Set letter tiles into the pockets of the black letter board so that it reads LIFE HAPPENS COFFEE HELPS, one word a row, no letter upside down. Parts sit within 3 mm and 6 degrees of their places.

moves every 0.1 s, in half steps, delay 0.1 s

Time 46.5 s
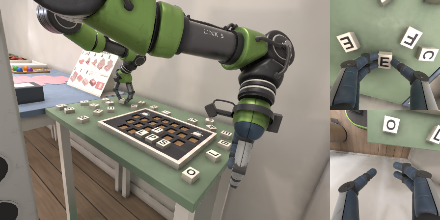C520 R541557322500600500544500590037t500472646i512526646m488526646e468483313 L452567472502600499406502534024t500520644i512478646m488479646e415486402

L525454459501468498500t500487496i500511497
L542466434507446491500t500488496m500512497
L556474412511430483500
L564478395511418473500i500510497
L569480386506410467500t500489496m500511496
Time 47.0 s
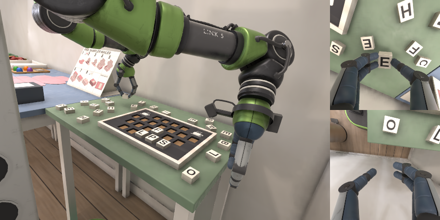C520 R541557322500600500544500590037t500472646i512526646m488526646e468483313 L459559461507600505400506506024t500521644i512479646m488479646e411486398

L570482382498406463500t500489497
L571486380487406464500t500490497i500509498m500510497
L574488380475406470500
L577492380465406477500i500508498
L579496384458406492500m500509497
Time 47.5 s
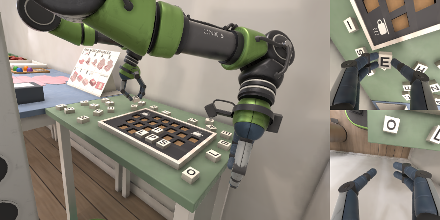C520 R541557322500600500544500590037t500472646i512526646m488526646e468483313 L474556439523597512420526446025t500521645i512479646m488479646e405485393

L577500385454406507500t500490497
L578504388457408519500t500491497
L578506388461408528500
L579506387468406531500i500507498
L580508382474404530500
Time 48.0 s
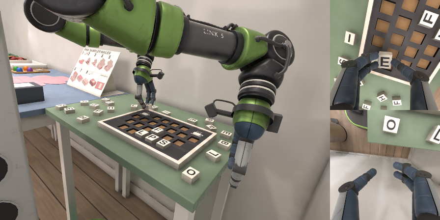C520 R541557322500600500544500590037t500472646i512526646m488526646e468483313 L489557417512599499468503405025t500521645i512479646m488479646e412486398

L581508378480400525500
L582508373485398516500
L583508372489396511500
L582508373489396507500
L576512384491404505500
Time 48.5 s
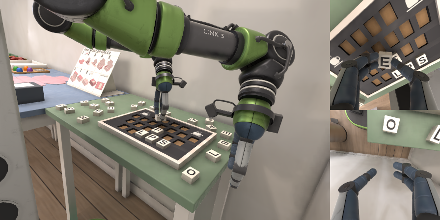C520 R541557322500600500544500590037t500472646i512526646m488526646e468483313 L505559393500600492535493406025t500521645i512479646m488479646e416486398

L568516398492414504500
L554518418493432502500
L541520438496448502500
L525522461497468500500
L513522480
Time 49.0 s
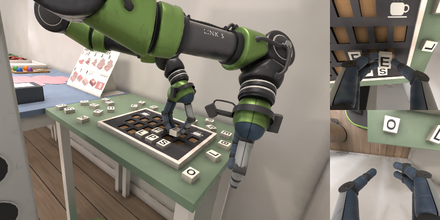C520 R541557321500600500544500590037t500472646i512526646m488526646e468483313 L516562375500599489576493435025t500521645i512479646m488479646e420485397

L503518492
hold
hold
hold
hold
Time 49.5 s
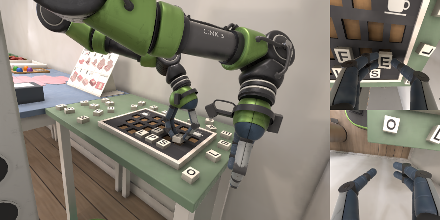C520 R541557322500600500544500590037t500472646i512526646m488526646e468483313 L518565374501599488579492439025t500521645i512479646m488479646e421485397

L500504503500502500500
L502510504500504503500
L502512504502504504500
L502510504508502503500
L500510500516502505500
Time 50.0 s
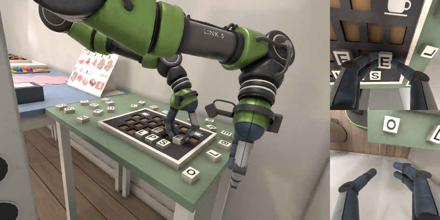C520 R541557322500600500544500590037t500472646i512526646m488526646e468483313 L518567374499599489578494437025t500521645i512479646m488479646e423485397

L499510494523500506500
L499508492522500505500
hold
hold
L498502499
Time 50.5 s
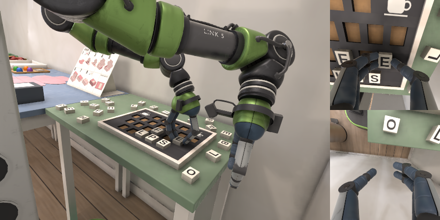C520 R541557321500600500544500590037t500472646i512526646m488526646e468483313 L518568374497600501577503437025t500521644i512478646m488479646e425485396

Lt500491498i500509497m500510497
hold
R500498500500502500500 Lt500493498i500507498m500508497
R502498501501508496500 Lt500498499i500502499m500503499
R505498504501518493500 L497500500t500501500i500499500m500499500
R508496503503532487500 L497498500t500502500i500498500m500498500
